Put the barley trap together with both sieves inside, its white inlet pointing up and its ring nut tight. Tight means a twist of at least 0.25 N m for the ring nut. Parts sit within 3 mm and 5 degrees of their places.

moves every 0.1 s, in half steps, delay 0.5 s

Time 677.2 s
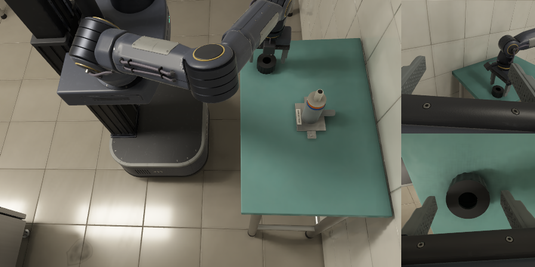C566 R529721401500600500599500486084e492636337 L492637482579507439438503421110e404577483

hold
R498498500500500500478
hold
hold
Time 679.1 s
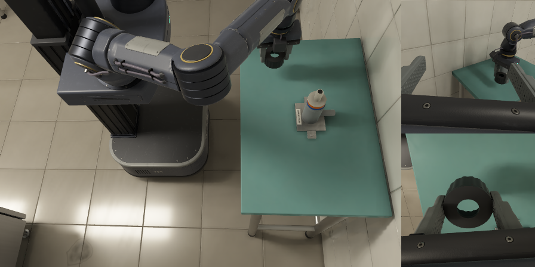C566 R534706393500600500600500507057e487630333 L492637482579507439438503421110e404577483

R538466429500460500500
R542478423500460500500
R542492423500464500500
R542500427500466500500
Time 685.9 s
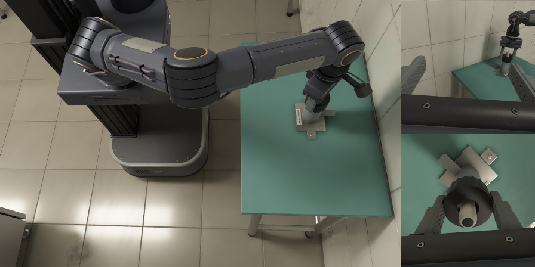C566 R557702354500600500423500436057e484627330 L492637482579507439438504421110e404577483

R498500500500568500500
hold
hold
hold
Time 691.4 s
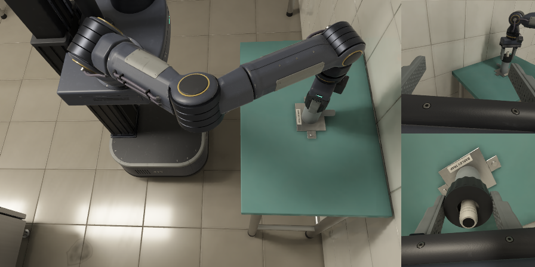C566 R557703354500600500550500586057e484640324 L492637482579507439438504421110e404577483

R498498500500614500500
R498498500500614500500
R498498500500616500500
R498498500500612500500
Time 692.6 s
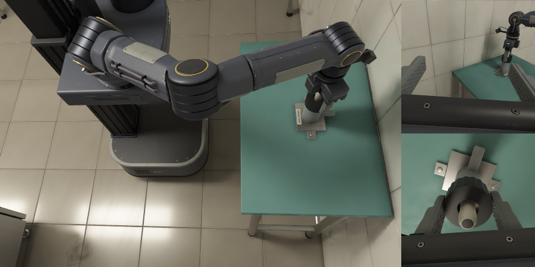C566 R557703354500600500525500403057e484632327 L492637482579507439438503421110e404577483

R498498502500616500500
R498498502500616500500
R498498502500614500500
R498498502500614500500e502492508
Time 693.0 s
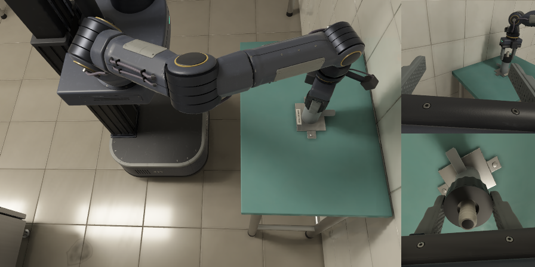C566 R557703354500600500447500415057e484629329 L492637482579507439438504421110e404577483

R498498502500614500500
R498498502500590500500
R498498502500546500500
R498498502500514500500
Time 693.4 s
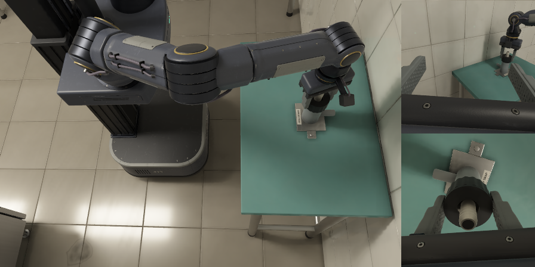C566 R557703354500600500402500480057e484626331 L492637482579507439438504421110e404577483

hold
hold
R498498502500500500510
hold
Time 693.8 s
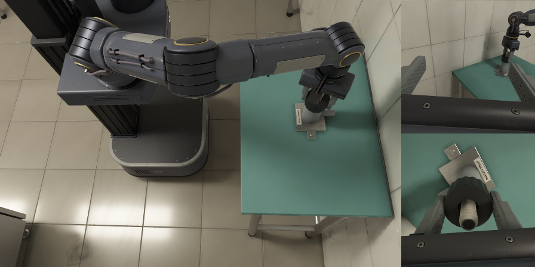C566 R557703354500600500415500552057e484624333 L492637482579507439438504421110e404577483

hold
hold
hold
hold
R498498498500476500500
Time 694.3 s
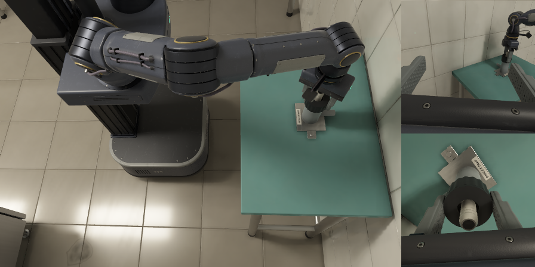C566 R557703354500600500418500558057e484623333 L492637482579507439438504421110e404577483

R498498500500432500500
R498500500500398500500
R498500500500386500500
R498498500500386500500
R500498500500384500500
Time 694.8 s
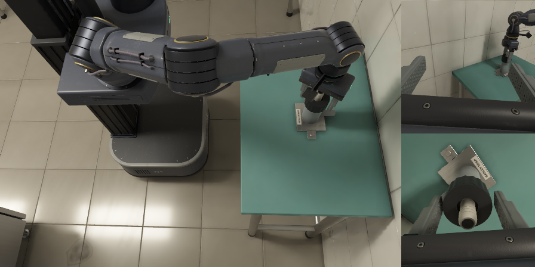C566 R557703354500600500418500557067e484623333 L492637482579507439438504421110e404577483

R498498500500386500500
R498498500500388500500
R498498502500384500500
R498500502500384500500
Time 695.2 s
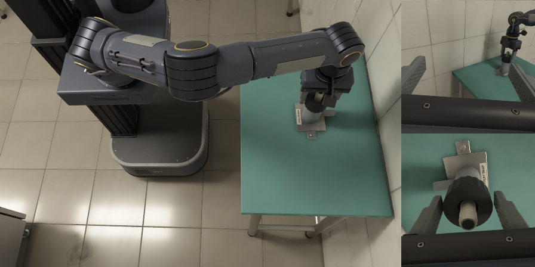C566 R557703354500600500400500501067e484626331 L492637482579507439438504421110e404577483

R498500500500386500500
R498498500500386500500
R498498500502386500500
R498498500500388500500
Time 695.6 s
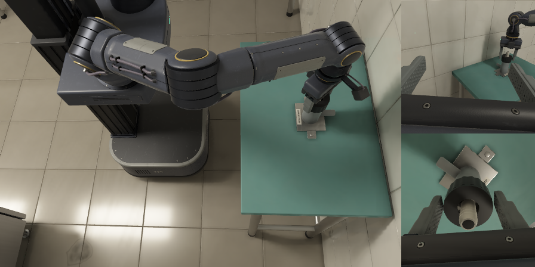C566 R557703354500600499430499428067e484629329 L492637482579507439438504421110e404577483

R498498500500388500500e500522490
R500498502500384500500
R498500500500384500500
R498498500500386500500
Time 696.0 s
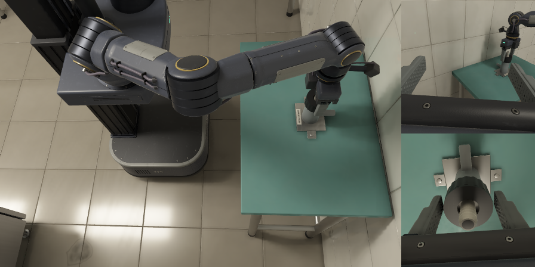C566 R557703354500600499505499400067e484631328 L492637482579507439438504421110e404577483

R498498500500386500500
R498498502500388500500
R498498502500386500500
R498498502500386500500
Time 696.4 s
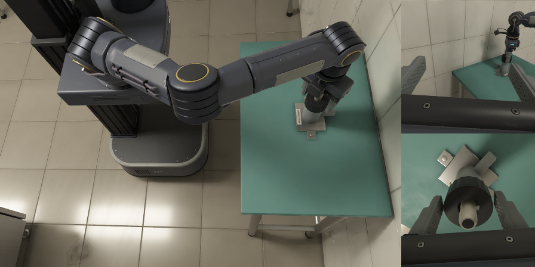C566 R557703354500600500575500434067e484635326 L492637482579507439438503421110e404577483

R498498500500384500500
R498500500500384500500
R498498500500410500500
R498498500500454500500
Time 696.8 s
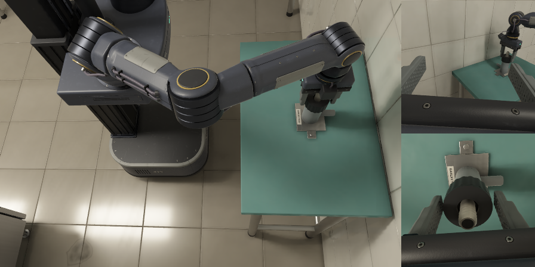C566 R557703354500600500600500508067e484638325 L492637482579507439438504421110e404577483

hold
hold
R498498502500500500479
hold
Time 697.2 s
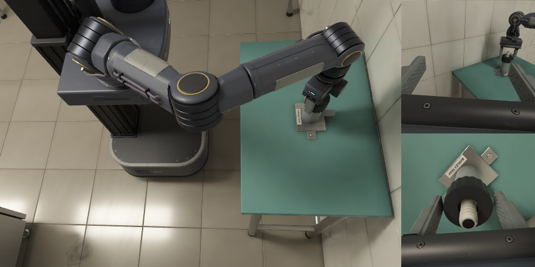C566 R557703354500600500562500578067e484640324 L492637482579507439438504421110e404577483

hold
hold
hold
hold
R500500500500524500490
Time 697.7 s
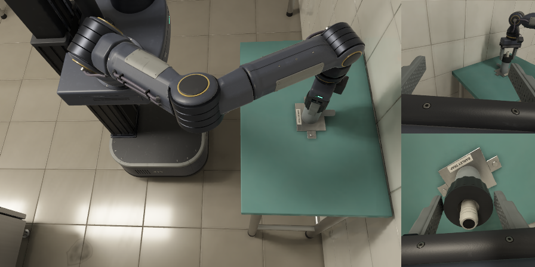C566 R557703354500600500545500589067e484640324 L492637482579507439438504421110e404577483

R500500500500568500500
R500500500500600500500e500498502
R500500500500614500500
R498500500500614500500
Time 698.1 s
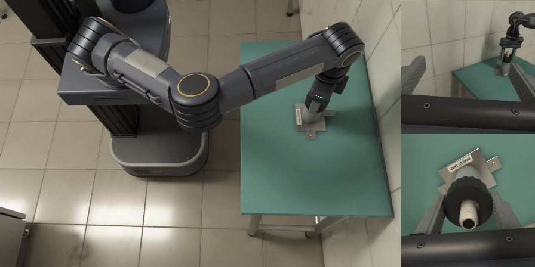C566 R557703354500600500545500589057e484640324 L492637482579507439438504421110e404577483

R498500500500614500500
R498500500500616500500
R498500500500612500500
R498500500500614500500
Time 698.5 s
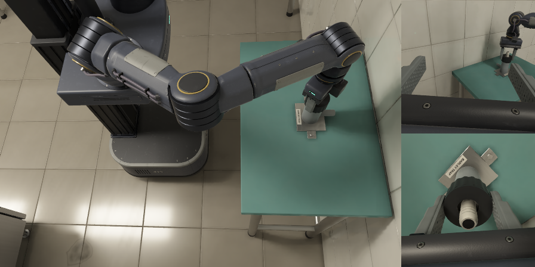C566 R557703354500600500576500565057e484639324 L492637482579507439438504421110e404577483

R498500500500614500500
R498500500500614500500e502494504
R498500500500614500500
R498500500500614500500
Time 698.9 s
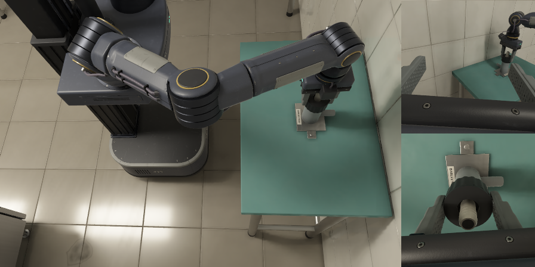C566 R557703354500600500600500490057e484637325 L492637482579507439438504421110e404578483

R498500500500614500500
R498500500500614500500
R498500502500614500500
R498500502500614500500
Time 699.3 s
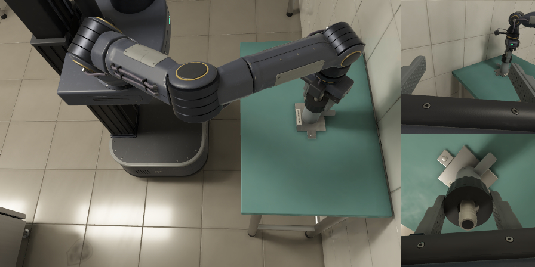C566 R557703354500600500562500421057e484634326 L492637482579507439438504421110e404578483

R498500502500614500500
R498500502500614500500
R498500502500614500500
R498500502500616500500
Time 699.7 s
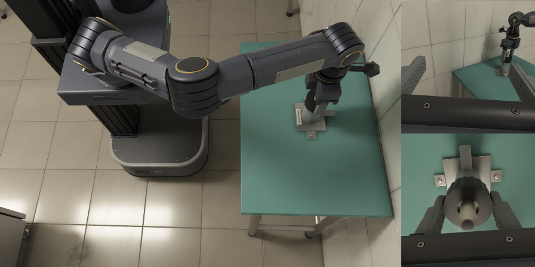C566 R557703354500600500486500401057e484631328 L492637482579507439438504421110e404577483

R498500502500616500500
R498500502500616500500e502490508
R498500502500614500500
R498500502500588500500
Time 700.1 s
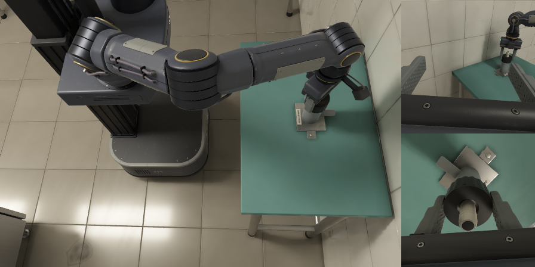C566 R557704354500600500419500441057e484628330 L492637482579507439438504421110e404577483

R498500502500548500500
R498500502500514500500
hold
hold
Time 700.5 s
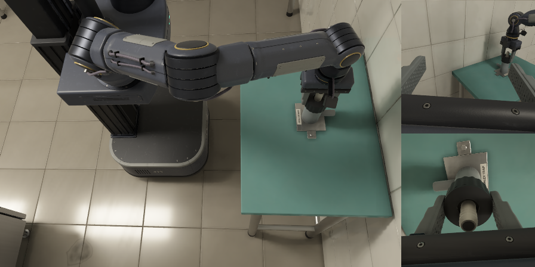C566 R557704354500600500402500519057e484625332 L492637482579507439438504421110e404577483

R498500502500498500510
hold
hold
hold
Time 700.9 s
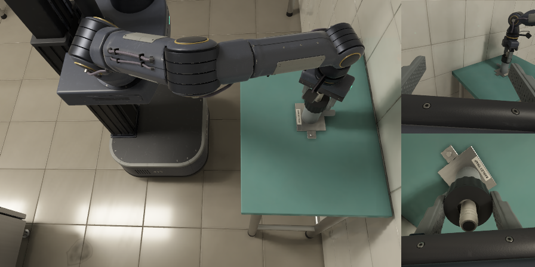C566 R557704354500600500417500556057e484624333 L492637482579507439438503421110e404577483

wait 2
R498496500500476500500
R500496500500436500500
R500498500500404500500
R498500498500392500500
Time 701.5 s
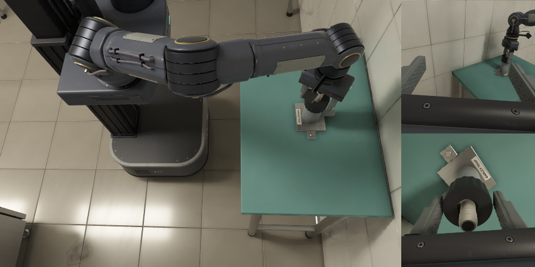C566 R556704354499600500417499556067e484624333 L492637482579507439438504421110e404577483

R498500500500388498500
R498498500500390498500
R498498500500390500500
R498498500500392500500
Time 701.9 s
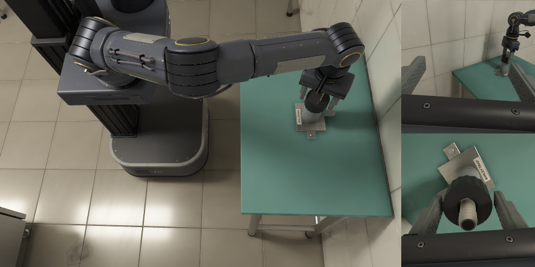C566 R557704354499600500408499539067e484624333 L492637482579507439438504421110e404577483

R498498500500388500500
R498498500500388500500
R498498500500390500500
R498498502500390500500e500522490
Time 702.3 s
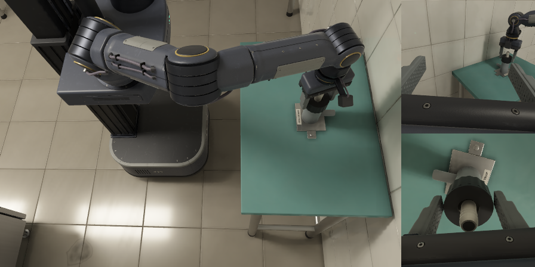C566 R557704354500600500407500463067e484627330 L492637482579507439438504421110e404577483

R498500502500390500500
R498500500500392500500
R500498500500390500500
R498498502500390500500
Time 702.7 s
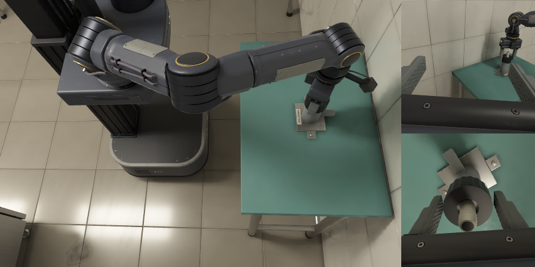C566 R557704354500600500459500409067e484630329 L492637482579507439438504421110e404577483

R498498500500388500500
R498498500502390500500
R498498500502390500500
R498498500500390500500
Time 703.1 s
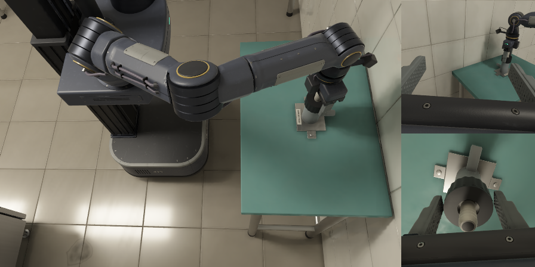C566 R557704354500600500535500406067e484634327 L492637482579507439438504421110e404578483

R498498502500392500500
R498500502500388500500
R498500500500388500500
R498498500500392500500
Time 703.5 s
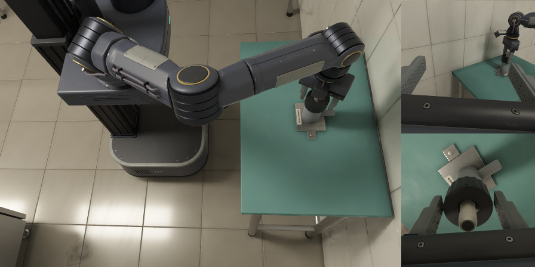C566 R557704354500600500591500458067e484636326 L492637482579507439438504421110e404578483

R498498500500414500500
R498498500500452500500
hold
hold
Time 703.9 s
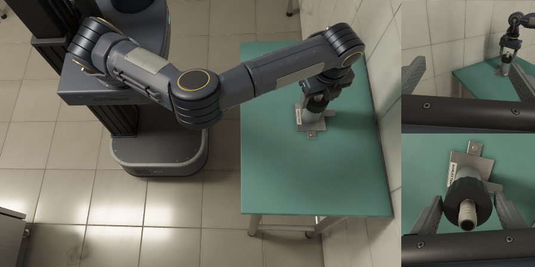C566 R557704354500600500594500534067e484639325 L492637482579507439438504421110e404578483

R498498502500502498479
hold
R498498500500500500500
hold
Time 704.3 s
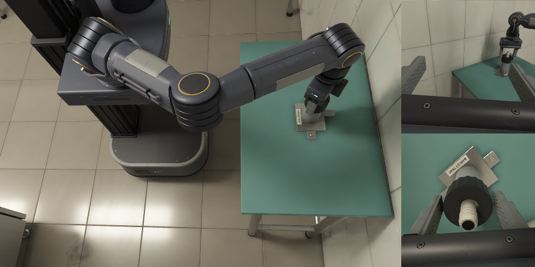C566 R557704354500600500560500580067e484640324 L492637482579507439438504421110e404578483

hold
hold
R498500500500524500490e502504500
R498500500500564500500
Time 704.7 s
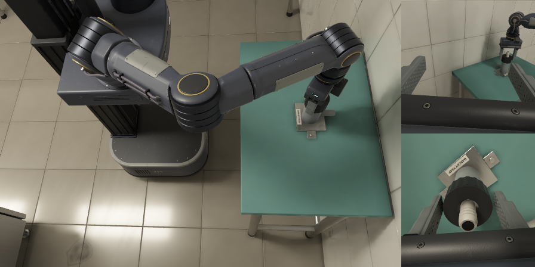C566 R557704354500600500560500580067e484640324 L492637482579507439438504421110e404578483

R498500500500596500500
R498500500500608500500
R498500500500608500500
R498500500500610500500
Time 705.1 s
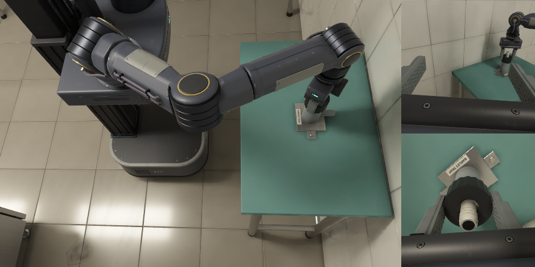C566 R557704354500600500559500580057e484640324 L492637482579507439438504421110e404578483

R498500500500610500500e504496504
R498500500500610500500
R498500500500610500500
R498500500500610500500
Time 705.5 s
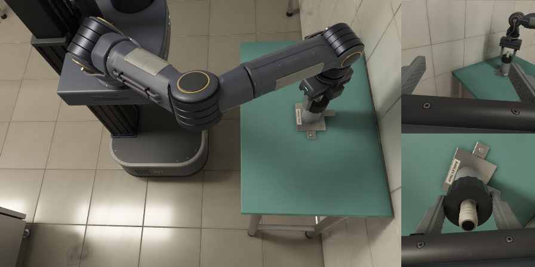C566 R557704354500600500593500536057e484639325 L492637482579507439438504421110e404577483

R498500500500610500500
R498500500500608500500
R498500500500610500500
R498500500500608500500
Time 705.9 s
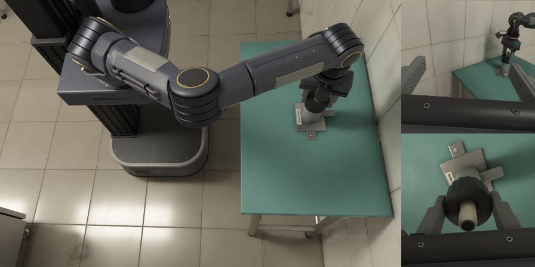C566 R557704354500600500592500460057e484637325 L492637482579507439438504421110e404577483

R498500500500610500500
R498500500500608500500
R498500500500610500500
R498500502500610500500e502492506
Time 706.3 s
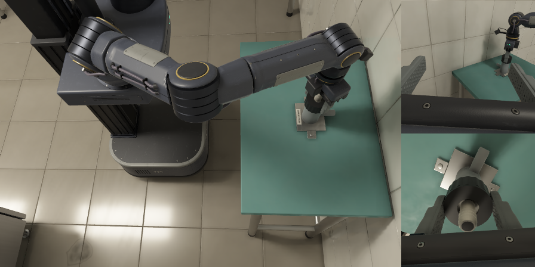C566 R557704354500600500537500407057e484634327 L492637482579507439438503421110e404577483

R498500502500612500500
R498500502500608500500
R498500502500608500500
R498500502500610500500
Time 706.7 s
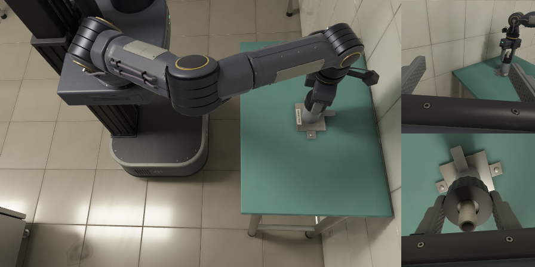C566 R557704354500600500462500407057e484631328 L492637482579507439438503421110e404577483

R498500502500598500500
R498500502500586500500
R498500502500570500500
R498500502500558500500
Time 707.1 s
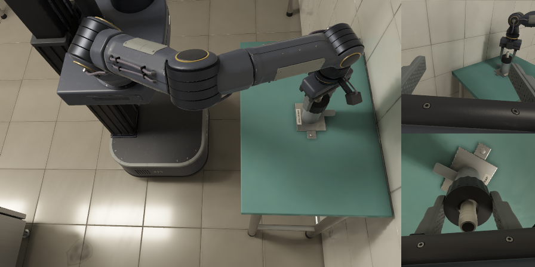C566 R557704354500600500408500460057e484628330 L492637482579507439438504421110e404577483

R498500502500544500500
R498500500500526500500
hold
hold
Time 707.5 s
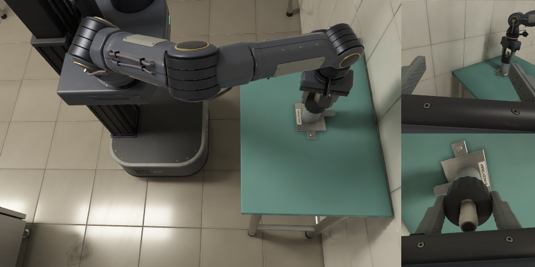C566 R557704354500600500404500529057e484625332 L492637482579507439438504421110e404577483

R498498498500508500513
hold
hold
hold
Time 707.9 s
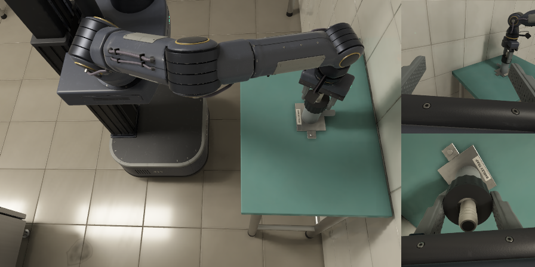C566 R557704354500600500415500553057e484624333 L493637482579507439438503421110e404577483

hold
R498498500
R498496502
R498484502
R498466502500500500504
R500440500498490494500
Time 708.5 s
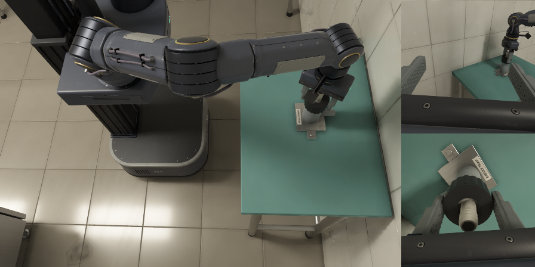C566 R557704354500600500416500554068e484624333 L492637482579507439438504421110e404577483

R502420500494480486505
R502412500492472482500
R502418500492470480505
R504422498492470480500
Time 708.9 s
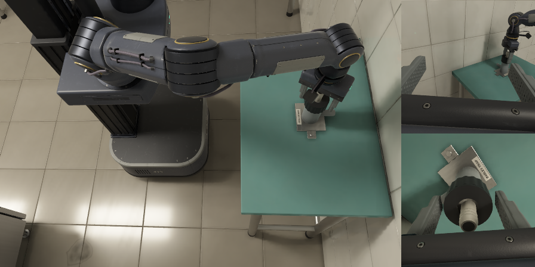C566 R557703354500600500417500556070e484623333 L492637482579507439438504421110e404577483

R504426498492472480500e464470491
R502444500494478486500
R500466500496484492500
R500482500498492496500
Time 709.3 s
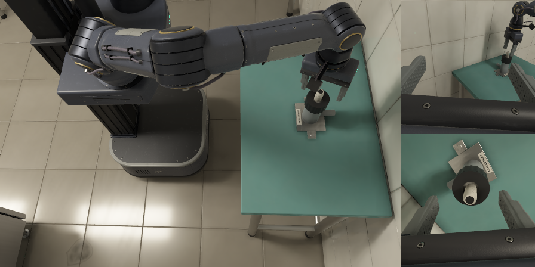C566 R557689354508600497411508546079e479615333 L492637482579507439438504421110e404577483

R500494500500498498500
R498498500
hold
hold
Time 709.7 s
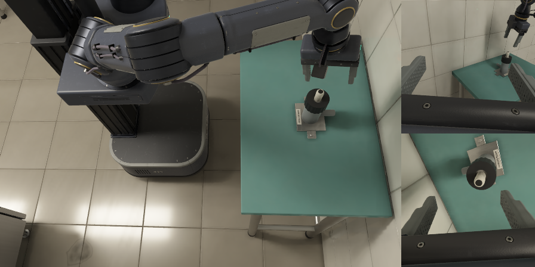C566 R558675354521598495406522527084e472609332 L492637482579507439438504421110e404577483

hold
hold
hold
hold
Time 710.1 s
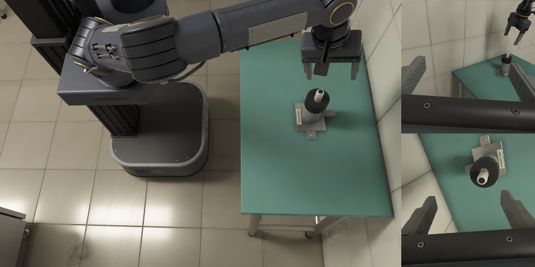C566 R558673354523597496406524524084e471608331 L492637482579507439438504421110e404577483

hold
hold
hold
hold
